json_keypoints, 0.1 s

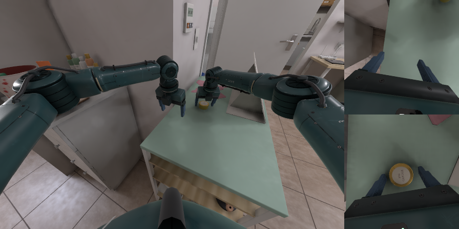R 692 -194 24, 30 -2 -95, -4 -100 0, 86. L 538 -4 89, 18 -10 -98, -46 -89 0, 90. Base. Head 0 39. Camera 115 0 409, 78 0 -63, 0 -100 0
{"right": {"points": [656.0, -191.7, 139.0, 693.9, -140.8, 24.1, 689.4, -246.7, 24.7]}, "left": {"points": [515.5, 8.1, 206.6, 512.2, -52.4, 89.4, 562.9, 45.3, 89.2]}, "base": [0.0, 0.0, 0.000], "head": [-0.002, 0.680]}

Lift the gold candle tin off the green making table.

{"right": {"points": [656.8, -189.9, 132.3, 694.9, -139.0, 17.6, 690.5, -244.9, 18.1]}, "left": {"points": [515.5, 8.2, 206.6, 512.3, -52.3, 89.3, 562.9, 45.3, 89.1]}, "base": [0.0, -0.1, 0.000], "head": [0.000, 0.681]}
